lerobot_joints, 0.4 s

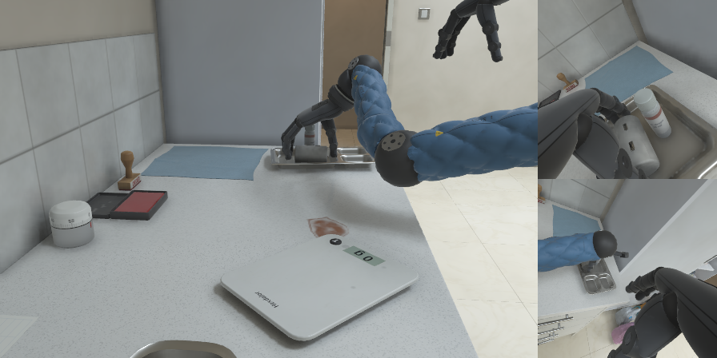R joints 133 1 -82 95 -91 98 -86, 424 85 268, 0 0 -100, 100 0 0, 96, tips 17 -13 122, 29 106 124, 6 107 125, -18 107 121. L joints 72 23 -47 79 20 -100 76, 695 244 40, 11 -8 -99, -71 -71 -2, 87, tips 16 5 123, 28 -98 125, 6 -98 125, -17 -98 121. Torso joints 301. Camera -95 998 345, 74 -59 -33, -62 -78 -1
{"right_j1.pos": 133.0, "right_j2.pos": 1.3, "right_j3.pos": -82.1, "right_j4.pos": 95.1, "right_j5.pos": -90.9, "right_j6.pos": 98.0, "right_j7.pos": -86.4, "right_grip.pos": 100, "right_thumb_x.pos": 16.8, "right_thumb_y.pos": -12.7, "right_thumb_z.pos": 121.9, "right_index_x.pos": 29.1, "right_index_y.pos": 105.9, "right_index_z.pos": 123.5, "right_middle_x.pos": 5.6, "right_middle_y.pos": 107.0, "right_middle_z.pos": 124.6, "right_ring_x.pos": -18.0, "right_ring_y.pos": 106.8, "right_ring_z.pos": 121.1, "left_j1.pos": 72.1, "left_j2.pos": 22.8, "left_j3.pos": -46.7, "left_j4.pos": 79.0, "left_j5.pos": 19.5, "left_j6.pos": -99.8, "left_j7.pos": 75.9, "left_grip.pos": 90, "left_thumb_x.pos": 16.5, "left_thumb_y.pos": 5.0, "left_thumb_z.pos": 123.5, "left_index_x.pos": 28.3, "left_index_y.pos": -98.2, "left_index_z.pos": 124.7, "left_middle_x.pos": 5.6, "left_middle_y.pos": -98.3, "left_middle_z.pos": 124.6, "left_ring_x.pos": -17.2, "left_ring_y.pos": -98.1, "left_ring_z.pos": 120.9, "t1.pos": 301.0}

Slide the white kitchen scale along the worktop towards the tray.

{"right_j1.pos": 133.0, "right_j2.pos": 1.3, "right_j3.pos": -82.1, "right_j4.pos": 95.1, "right_j5.pos": -90.9, "right_j6.pos": 98.0, "right_j7.pos": -86.4, "right_grip.pos": 100, "right_thumb_x.pos": 16.8, "right_thumb_y.pos": -12.7, "right_thumb_z.pos": 121.9, "right_index_x.pos": 29.1, "right_index_y.pos": 105.9, "right_index_z.pos": 123.5, "right_middle_x.pos": 5.6, "right_middle_y.pos": 107.0, "right_middle_z.pos": 124.6, "right_ring_x.pos": -18.0, "right_ring_y.pos": 106.8, "right_ring_z.pos": 121.1, "left_j1.pos": 73.8, "left_j2.pos": 22.4, "left_j3.pos": -46.1, "left_j4.pos": 79.0, "left_j5.pos": 20.0, "left_j6.pos": -101.5, "left_j7.pos": 75.0, "left_grip.pos": 90, "left_thumb_x.pos": 16.7, "left_thumb_y.pos": 4.8, "left_thumb_z.pos": 123.5, "left_index_x.pos": 28.7, "left_index_y.pos": -98.1, "left_index_z.pos": 124.8, "left_middle_x.pos": 5.6, "left_middle_y.pos": -98.5, "left_middle_z.pos": 124.6, "left_ring_x.pos": -17.3, "left_ring_y.pos": -98.3, "left_ring_z.pos": 120.9, "t1.pos": 301.0}
